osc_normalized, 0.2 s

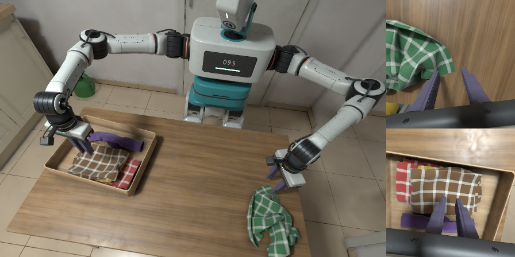R 507 -491 129, 0 0 -100, -12 -99 0, 21. L 491 246 53, -1 0 -100, -96 -29 0, 48. Base. Camera 829 -77 800, -59 -3 -80, -14 99 6

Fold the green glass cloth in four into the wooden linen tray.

[0.000, 0.000, 0.000, 0.000, 0.000, 0.000, 0.67, 0.012, 0.008, -0.083, -0.001, 0.001, 0.116, 0.25, 0.000, 0.000, 0.000]
